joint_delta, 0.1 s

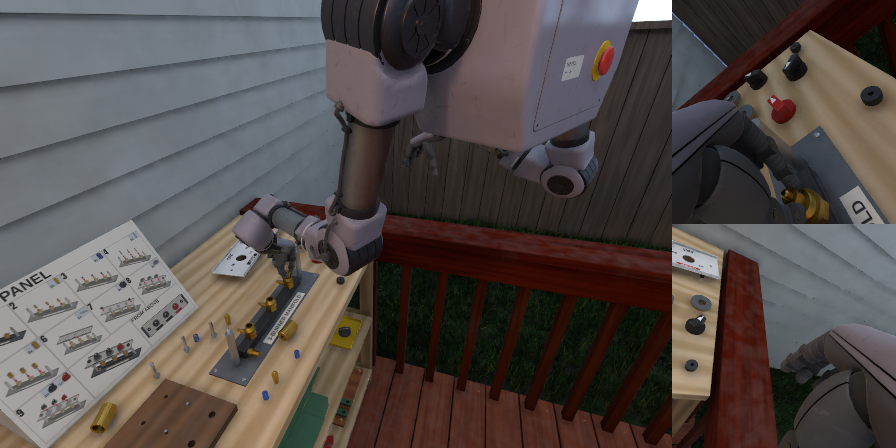R joints -13 21 129 14 -78 13, 399 -330 286, 0 0 -100, 100 0 0, 96, tips 15 -12 123, 26 105 124, 5 106 125, -16 106 122, -40 102 103. L joints 10 -4 76 30 -68 -67, 474 147 79, 0 0 -100, -50 87 0, 3, tips 15 -33 124, 21 -56 126, 5 -45 63, -12 -43 56, -28 -40 51. Torso joints 692. Base. Camera -257 527 686, 69 -53 -49, -63 -77 -4

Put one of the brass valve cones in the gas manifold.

L500499501499499501497t501495498i499506498m500500501r500500500l500500500 B500500500
